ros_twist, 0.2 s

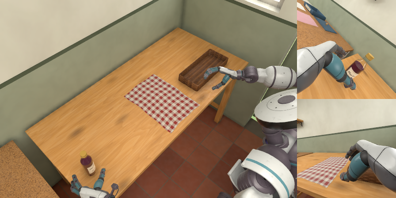R 623 -281 123, 35 71 -61, 86 0 50, 65, tips 22 15 154, 30 100 155, 6 100 155. L 685 643 120, 80 -46 -38, -50 -87 0, 118, tips 22 11 153, 30 -127 154, 6 -128 154. Base. Camera 160 773 1246, 45 -46 -77, -72 -70 0

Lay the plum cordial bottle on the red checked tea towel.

right_twist: {linear: {x: 0.000, y: 0.000, z: 0.000}, angular: {x: 0.00, y: 0.00, z: 0.00}}
right_gripper: {position: 0.065}
right_thumb: {thumb_x: 0.000, thumb_y: 0.000, thumb_z: 0.000}
right_index: {index_x: 0.000, index_y: 0.000, index_z: 0.000}
right_middle: {middle_x: 0.000, middle_y: 0.000, middle_z: 0.000}
left_twist: {linear: {x: 0.121, y: -0.058, z: -0.070}, angular: {x: 0.00, y: 0.00, z: 0.00}}
left_gripper: {position: 0.100}
left_thumb: {thumb_x: 0.001, thumb_y: -0.034, thumb_z: 0.001}
left_index: {index_x: 0.000, index_y: 0.035, index_z: 0.001}
left_middle: {middle_x: 0.000, middle_y: 0.034, middle_z: 0.000}
cmd_vel: {linear: {x: 0.000, y: 0.000}, angular: {z: 0.00}}
